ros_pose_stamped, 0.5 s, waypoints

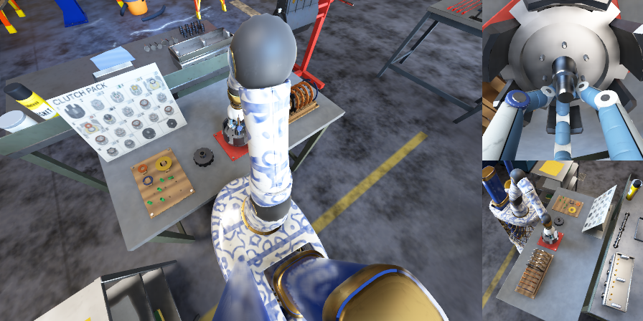R 465 -99 82, 13 -4 -99, 79 61 8, 6, tips 0 -10 146, 10 6 147, -10 6 146. Base. Camera -3 122 689, 42 -21 -88, -45 -89 0
pose: {position: {x: 0.4646, y: -0.0988, z: 0.0824}, orientation: {x: 0.442, y: 0.894, z: 0.009, w: 0.068}}
gripper: {position: 0.0060}
thumb: {thumb_x: 0.0000, thumb_y: -0.0099, thumb_z: 0.1465}
index: {index_x: 0.0099, index_y: 0.0058, index_z: 0.1467}
middle: {middle_x: -0.0098, middle_y: 0.0062, middle_z: 0.1463}
base: {forward: 0.0000, left: 0.0000, turn_left: 0.000}

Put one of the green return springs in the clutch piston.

pose: {position: {x: 0.4648, y: -0.0987, z: 0.0800}, orientation: {x: 0.442, y: 0.894, z: 0.009, w: 0.068}}
gripper: {position: 0.0000}
thumb: {thumb_x: 0.0000, thumb_y: -0.0059, thumb_z: 0.1445}
index: {index_x: 0.0039, index_y: 0.0018, index_z: 0.1437}
middle: {middle_x: -0.0048, middle_y: 0.0032, middle_z: 0.1433}
base: {forward: -0.0001, left: 0.0000, turn_left: 0.000}
